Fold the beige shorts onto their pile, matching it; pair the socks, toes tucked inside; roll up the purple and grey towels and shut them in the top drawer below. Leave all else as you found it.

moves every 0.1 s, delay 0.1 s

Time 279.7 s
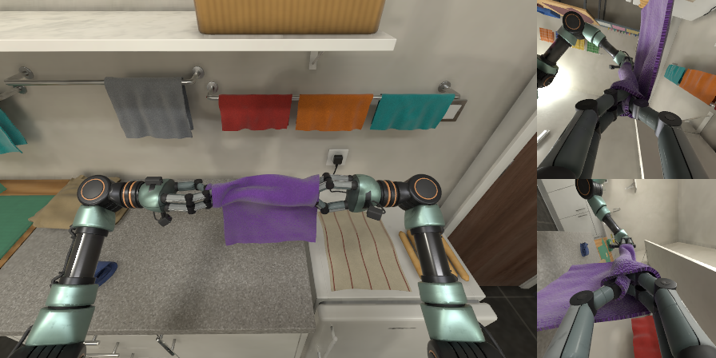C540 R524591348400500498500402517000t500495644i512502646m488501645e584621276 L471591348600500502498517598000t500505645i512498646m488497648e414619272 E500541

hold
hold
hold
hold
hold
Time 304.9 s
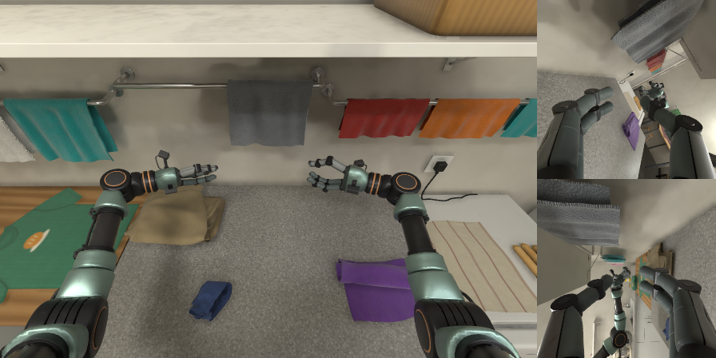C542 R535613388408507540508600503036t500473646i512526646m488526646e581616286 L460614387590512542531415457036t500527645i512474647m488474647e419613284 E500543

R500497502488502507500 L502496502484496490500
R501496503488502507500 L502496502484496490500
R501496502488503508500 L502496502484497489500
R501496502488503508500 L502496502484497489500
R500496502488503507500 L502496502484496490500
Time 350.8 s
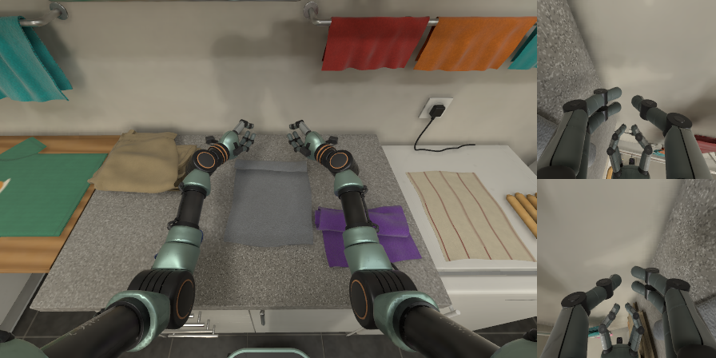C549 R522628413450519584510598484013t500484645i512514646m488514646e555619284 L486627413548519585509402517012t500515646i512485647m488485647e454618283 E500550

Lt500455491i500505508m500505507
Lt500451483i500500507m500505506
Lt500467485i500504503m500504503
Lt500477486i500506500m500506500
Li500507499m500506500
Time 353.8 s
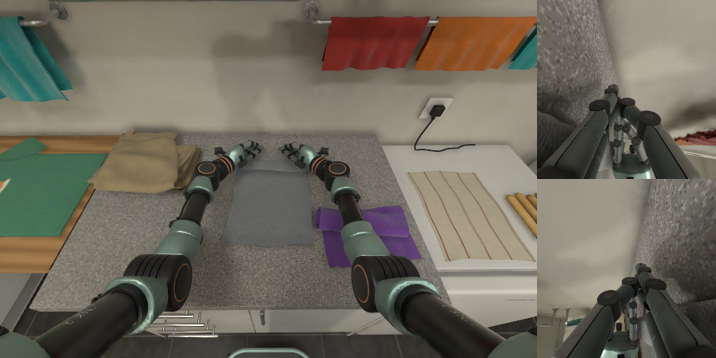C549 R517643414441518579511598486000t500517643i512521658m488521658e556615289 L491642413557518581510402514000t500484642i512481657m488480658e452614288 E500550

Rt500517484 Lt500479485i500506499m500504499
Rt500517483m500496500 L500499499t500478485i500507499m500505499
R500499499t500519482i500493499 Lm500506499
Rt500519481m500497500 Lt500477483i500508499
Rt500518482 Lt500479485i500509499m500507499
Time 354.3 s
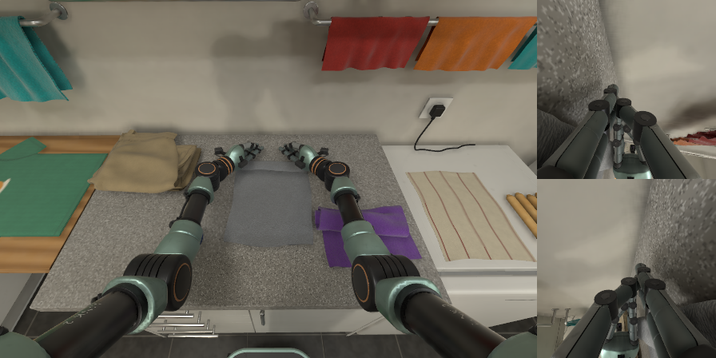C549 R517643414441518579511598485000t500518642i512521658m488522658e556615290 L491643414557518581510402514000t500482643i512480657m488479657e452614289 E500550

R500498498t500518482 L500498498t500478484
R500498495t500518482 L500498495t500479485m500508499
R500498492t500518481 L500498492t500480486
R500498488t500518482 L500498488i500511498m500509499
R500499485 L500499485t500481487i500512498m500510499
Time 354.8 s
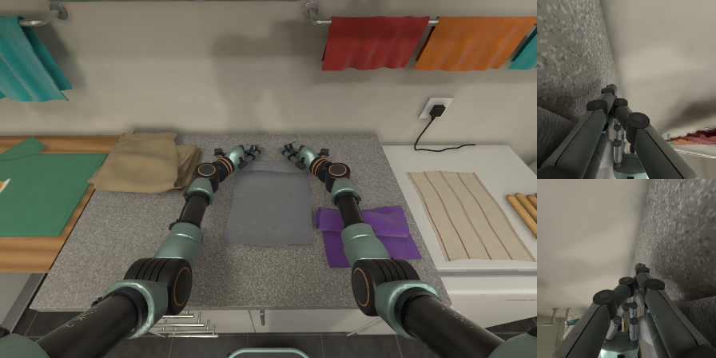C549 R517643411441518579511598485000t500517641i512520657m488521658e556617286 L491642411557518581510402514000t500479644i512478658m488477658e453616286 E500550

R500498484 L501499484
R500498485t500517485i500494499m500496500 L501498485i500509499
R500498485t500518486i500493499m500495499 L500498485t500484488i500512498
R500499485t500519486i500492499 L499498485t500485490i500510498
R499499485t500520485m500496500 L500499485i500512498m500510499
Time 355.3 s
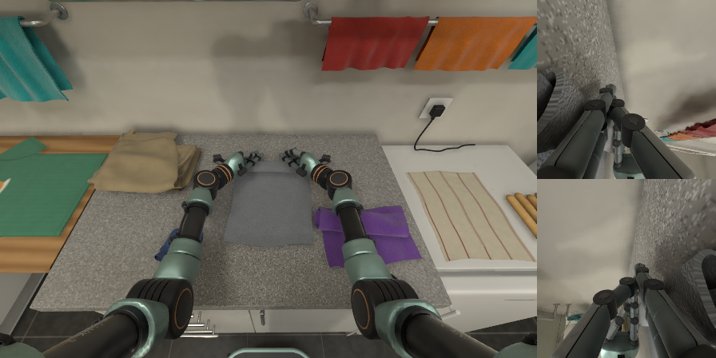C549 R517643404441518579511598485000t500518642i512520657m488521657e556622278 L491642404556518581510402514000t500478643i512478657m488477658e454621278 E500550

R499499485t500520485 L500499485t500484488i500508499
R500499485t500519486i500491499 L500499485t500486490
R500498486t500519486i500490499m500492499 L500498486t500485490
R500498488t500519486i500489498m500490499 L500499488i500508499
R500499491t500519486 L500499491i500509499
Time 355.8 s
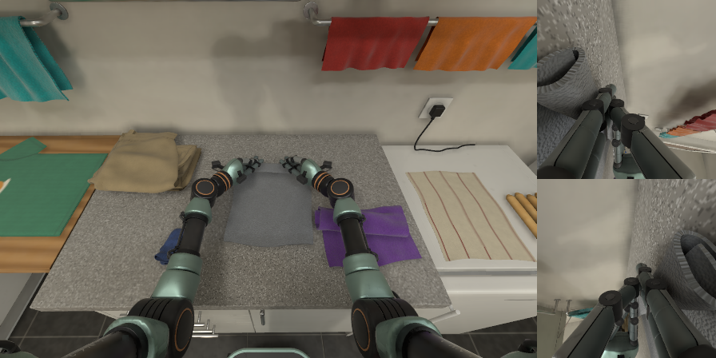C549 R517642397441518579511598485000t500521642i512522658m488523658e555625272 L491642397557518581510402515000t500477643i512477658m488476658e455624271 E500550

Rt500517488 Lt500486490
Ri500488498m500487498
Rt500517488m500487498
Rt500517489i500487498m500487498
Rt500516490m500490498
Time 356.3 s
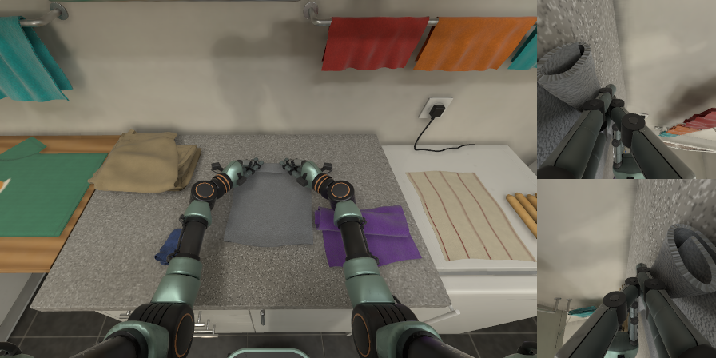C549 R517643396441518579511598485000t500521644i512522658m488522658e555625271 L491642396557518581510402514000t500478643i512477658m488476658e455625270 E500550

R500498498 L500499498
R500498495t500514491m500492499 L500499495
R500499492t500513491i500487498 L500499492500501500500
R499499489500499500500 L500498489
R499498486 L500498486500501499500
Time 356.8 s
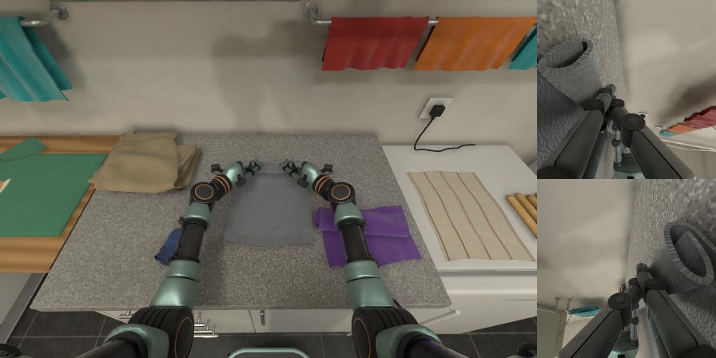C549 R517642394441518579511598485000t500521644i512522658m488522658e555626268 L491642394557518580511402514000t500478643i512477658m488476658e455626267 E500550

R500499485500498500500 L500499485500501499500
R500498485 L500498485501502500500
R500499486501499500500t500515490 L500499485
R500499485501499500500t500514490 L500499486500501500500
R500499485 L500499485500501500500
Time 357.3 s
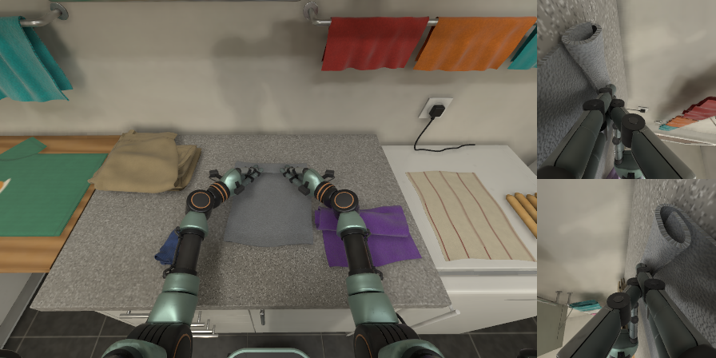C549 R517642387439518577511598486000t500521644i512522658m488522658e555628261 L491642386559517579510402514000t500478643i512477658m488476658e455628261 E500550

R500498485500498500500t500514491 L500498485
R500498485t500515490 L500499485500502500500
R500499486t500515490 L500499486
R500499489500499500500t500514491 L499499489
R500499492 L500499491
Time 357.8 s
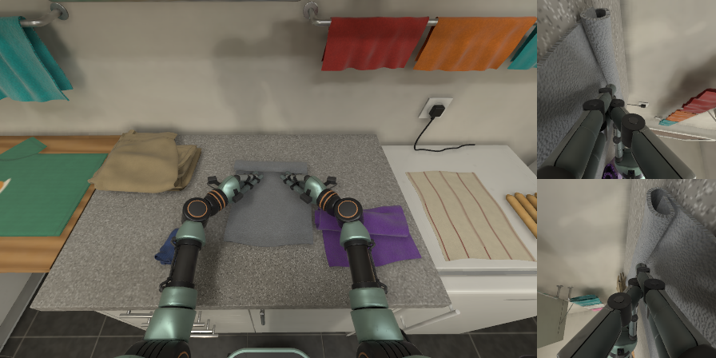C549 R517642380438518576512598486000t500521644i512521658m488522658e555630256 L491642380561518578511402514000t500478643i512477658m488476658e455629255 E500550

R500499495t500513491i500488497 Lt500486489i500509499m500510499
Rt500512492i500488497m500492499
R500499499t500512491i500489496 Lt500486488
Rt500512491 Lt500484486m500509499
Rt500513492m500493499
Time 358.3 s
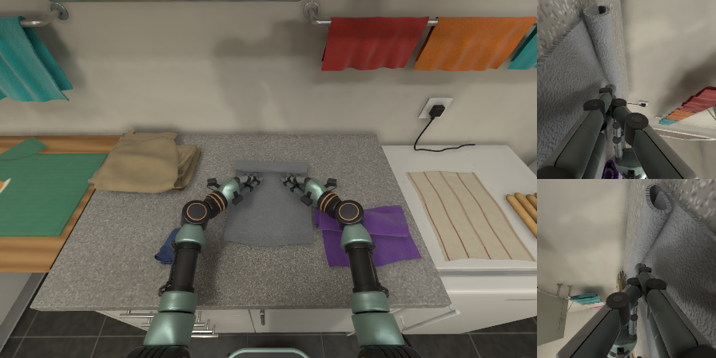C549 R517642379437518576512598486000t500522643i512519657m488523658e555630255 L491642379561517578511402514000t500478643i512477658m488476658e456629254 E500550

Rt500513491i500495498 Lt500484486
R500496499500500501500i500495499m500493499 L500496499500501499500t500483485i500508499m500509499
R500490500498500501500t500511492i500494499 L499491500499503498500t500483484
R500486504496501502500 L499486504496503497500
R500484511494501503500t500510492i500494500 L499483511494501497500t500483483i500507499m500508499
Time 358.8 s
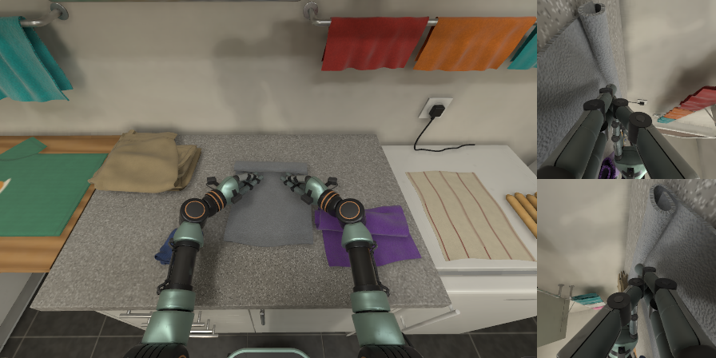C549 R517639380438519576510598483000t500523642i512520656m488524658e555630256 L491639380563518575509402516000t500479642i512478658m488477658e454629256 E500550

R500487517493501504500t500510491 L500487517493499497500t500482482
R501493522493501504500i500494500 L500493522492497497500i500506500
R501499524493501503500t500511490i500494500m500493500 L500498524493497497500t500485485i500505500m500507499
R501499525494501502500t500512489i500495500 L499498525494497498500t500486485
R501499525494501502500i500496500m500494500 L498499524494497498500i500510499m500506499
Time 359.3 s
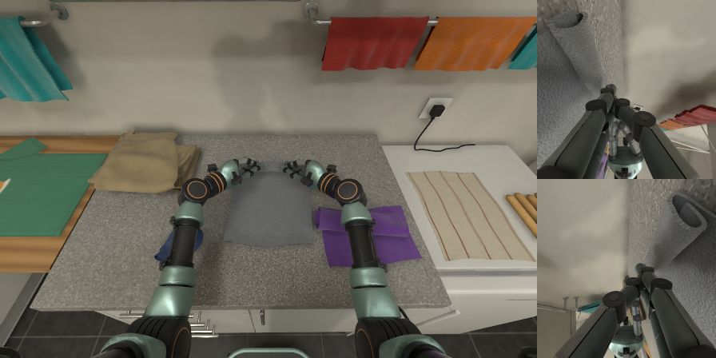C549 R517636391437525574504596471000t500522642i512521657m488524658e556626268 L491636391562524575503404528000t500481642i512478658m488478658e454626267 E500550

R500500524494501503500t500513488i500496500m500493499 L499500524494498498500t500484484i500508499
R500500524496501502500t500513488m500492499 L500500524496499498500t500484485
R500501524498501501500t500517484i500494499m500490499 L500500525t500484484
R500502524t500518483i500492499 L499503524t500483484
R500504524t500514487 L499504524t500483485
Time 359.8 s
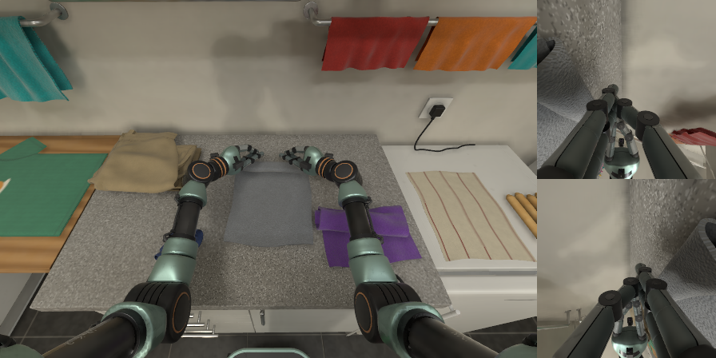C549 R517638404437527573501594465000t500520642i512520657m488523658e557620281 L491637404561526575499406534000t500482641i512480657m488480657e452620280 E500550

R500508519t500515486i500495499 L500508519
R500514511t500514486i500493499 L500514511t500483484
R501517503i500494499 L500517503
R501514497t500514487i500497500 L499514497
R500508496t500515486i500496500 L500508496
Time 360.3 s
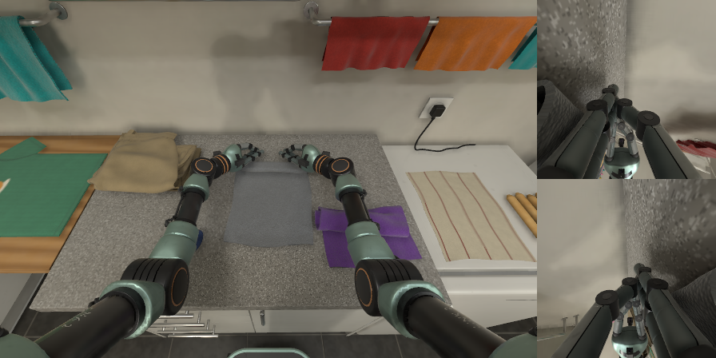C549 R518645410438527573501594466000t500519641i512519657m488522658e558616288 L490644410561526575499406534000t500482641i512481657m488480657e451615287 E500550

Rt500516487i500495499m500492499 Lt500482485i500507499
Rt500517488i500492499m500491499 Lt500482486m500505500
Rm500491499 Lt500481487i500508499
Rt500518488i500492499m500491499 Lt500481487m500506499
Rm500490499 L500499498t500482488i500510499
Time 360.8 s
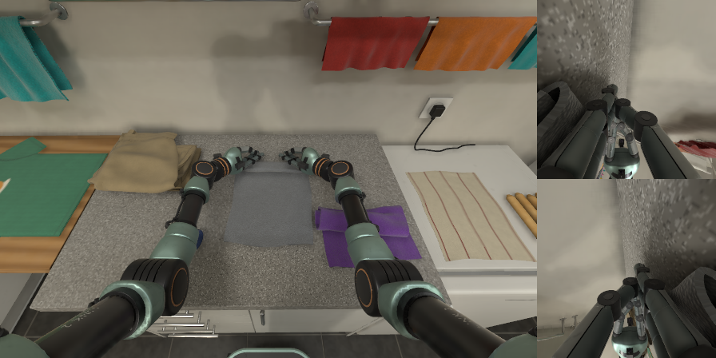C549 R518646409438527573501594465000t500520643i512519657m488521658e558616288 L490646409561527575500406534000t500480642i512479658m488479658e451615287 E500550

Rt500517489i500491499 Lm500506499
R500498496t500521484 L500498497t500484488m500508499
R500498494t500518487 L500497494t500480485i500513498m500509499
R500498491t500518487i500489498 L500498490t500482487i500514498m500510499
R500497487 L500497487i500513498m500509499
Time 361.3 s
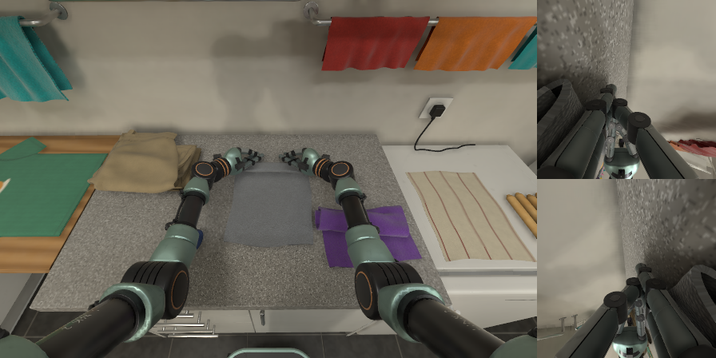C549 R518646408438527573501594465000t500522643i512521658m488523658e558617286 L490645407561527575500406534000t500478642i512477658m488476658e451617285 E500550

R500497485t500516488 L500497485t500482488i500512498m500509499
R500496484t500517488i500491499 L500496485500500500500t500483488m500511499
R500497485i500489498 L500497485t500484489i500510498
R500497485t500516489 L500497485t500487491i500509499
R500497486t500514490i500489498m500488498 L500498485i500508499m500510499
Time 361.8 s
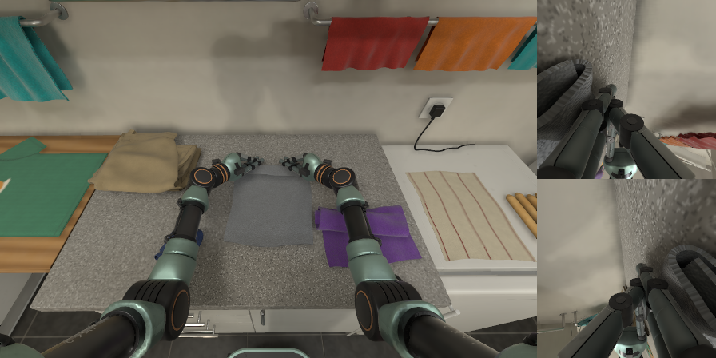C549 R518645401438528573501594465000t500523642i512521657m488524658e557622278 L491644400561527575500406534000t500477642i512477657m488476658e452622277 E500550

R499497486t500513491i500488498 L500497486i500509499
R499498485m500489498 L500498485i500509499
R500498485t500513491m500491499 L500498485
R500497485m500491499 L500497485t500487491
R500497485m500490499 L500497486
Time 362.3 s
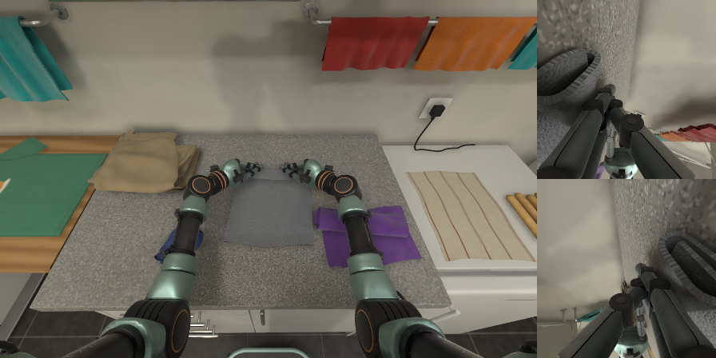C549 R518644394438527573501594465000t500524642i512521657m488524658e557625271 L491644393561527575500406534000t500476642i512476658m488476658e453625270 E500550

R500497485m500491499 L500497485
R500497486 L500497485
R500498486m500490499 L500498486
R500498485 L500497486
R500497487m500490499 L500497487500501500500
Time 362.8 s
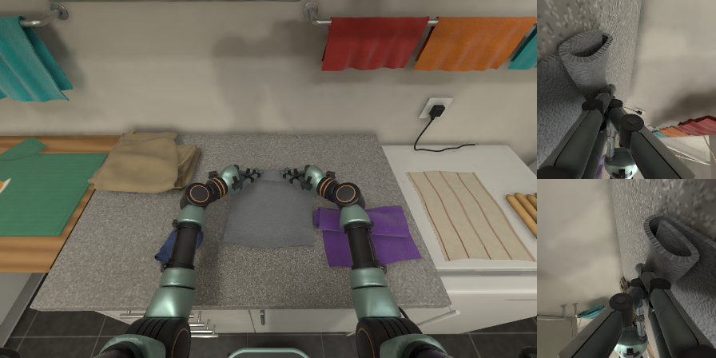C549 R518643386438528573501594465000t500524642i512521657m488524658e556628264 L491643386561527575499406534000t500476642i512476658m488476658e454627263 E500550

R500497490 L500498490
R500498494 L500499494
hold
hold
hold
hold
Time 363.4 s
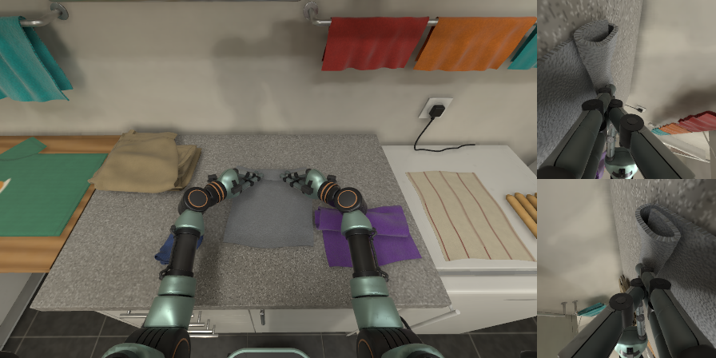C549 R518643384438527573501594465000t500524642i512521657m488525658e556628261 L491643384561527574500406534000t500476642i512476658m488476658e454628260 E500550

R500499496 L500498496
R500499493 L500499493
R500499489 L500499489500501499500
R500498487 L500499487
R500499486 L499499487500502499500
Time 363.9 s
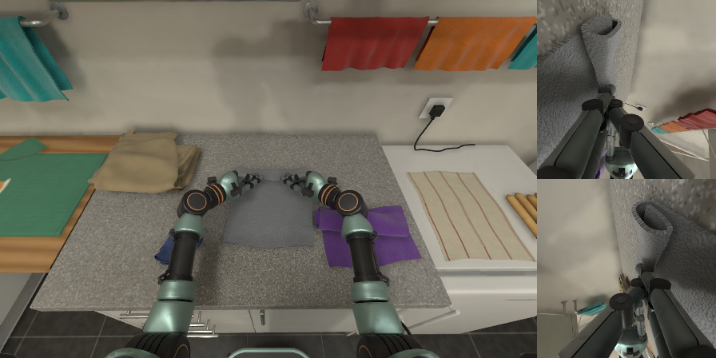C549 R518643380438527573501594465000t500524642i512521657m488525658e556629258 L491642380562526574499406534000t500476642i512476658m488476658e454629257 E500550

R499499487 L500499487
R499499487 L500499487
R500499487 L500500487501501500500
R500500489 L500499490
R500500492 L500500492
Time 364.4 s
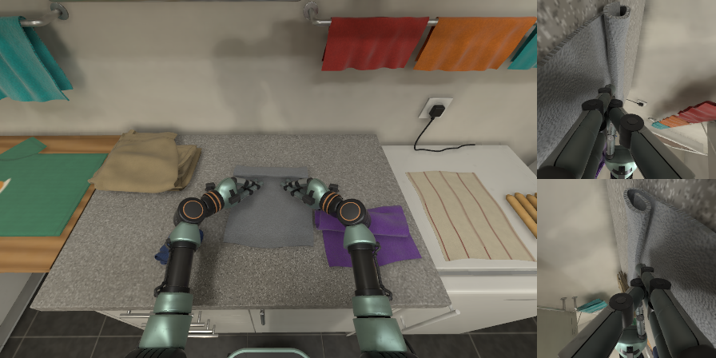C549 R518643374438527573501594466000t500524642i512521657m488525658e555630252 L491643374564526573500406534000t500476642i512476658m488476658e454630252 E500550

L500499496500500499500
Ri500489497m500490499 Lm500510498
Rt500512491 Li500509499m500510498
Lt500488491m500510497
R500498499t500512492i500488497m500490499 L500499499500501501500t500488491i500508499m500511497
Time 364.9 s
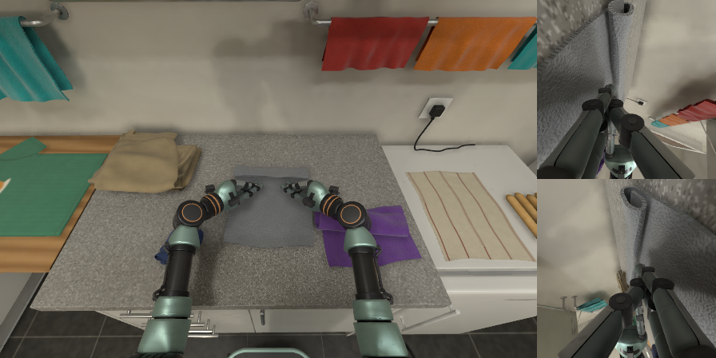C549 R518643373438527573501594465000t500524642i512520656m488525658e555630251 L491643373564525573499406534000t500477642i512477658m488476658e454630251 E500550

R500496499502498497500t500513491i500487497 L499497499502502503500m500509497
R501494501503495493500t500512491i500491499 L499494501503504506500t500486490
R501492502505493489500 L499492502505507510500i500508499m500509498
R502491503506491486500t500511490i500487498m500491499 L499490504507509513500t500487490m500507499
R502491503506490485500t500512489i500489499 L498491504508510515500t500489491
